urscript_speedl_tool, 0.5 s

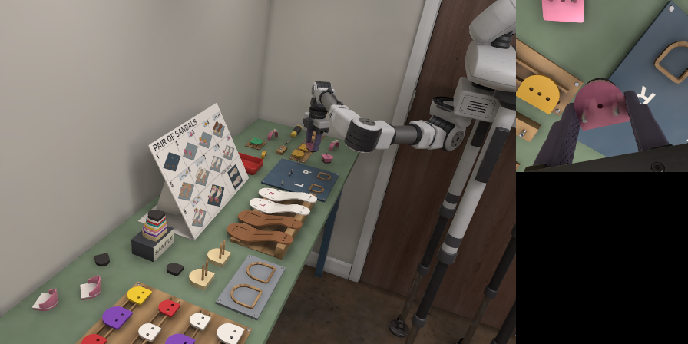R 288 666 1515, 0 100 -1, 45 -1 -89, 45. Base. Camera 761, 5 47 88, 99 -11 0

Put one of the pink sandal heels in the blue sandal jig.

speedl(in_tool([0.002, 0.186, 0.038, 0.01, 0.01, 1.50]), a=5)
rq_move(159)
set_base([0.000, 0.000, 0.000])
